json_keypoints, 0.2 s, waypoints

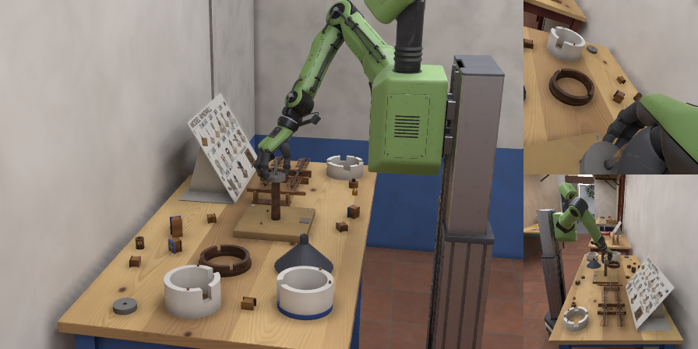R 400 -217 964, -5 6 -100, 73 68 0, 50, tips 15 11 124, 24 76 126, 6 76 125, -10 43 55. Base. Camera 99 1660 1643, 17 -93 -34, -98 -18 0
{"arm": {"points": [405.0, -224.0, 1083.9, 374.0, -241.2, 964.1, 425.2, -193.4, 964.4], "thumb": [15.1, 11.2, 124.4], "index": [24.1, 76.3, 125.7], "middle": [6.3, 76.4, 124.7], "ring": [-10.0, 43.2, 55.2]}, "base": [0.0, 0.0, 0.000]}

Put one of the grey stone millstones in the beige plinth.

{"arm": {"points": [405.1, -224.2, 1082.6, 372.3, -243.0, 962.8, 427.0, -191.9, 963.2], "thumb": [15.0, 8.2, 124.3], "index": [24.1, 79.3, 125.7], "middle": [6.3, 79.4, 124.7], "ring": [-9.9, 43.3, 55.2]}, "base": [-0.1, 0.0, 0.000]}
